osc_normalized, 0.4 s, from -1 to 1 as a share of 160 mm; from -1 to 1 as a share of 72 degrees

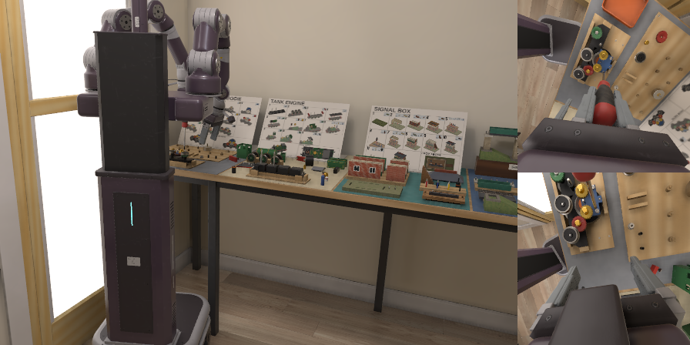R 367 -145 113, 9 29 -95, 96 -30 0, 94. L 408 -33 206, -1 1 -100, 100 1 -1, 30. Base. Camera -1618 -545 507, 96 8 -26, 9 -100 3

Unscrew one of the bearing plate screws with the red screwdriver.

[0.000, 0.000, 0.000, 0.000, 0.000, 0.000, -1.00, -0.009, -0.002, -0.001, -0.005, 0.000, -0.662, 0.56, 0.000, 0.000, 0.000]
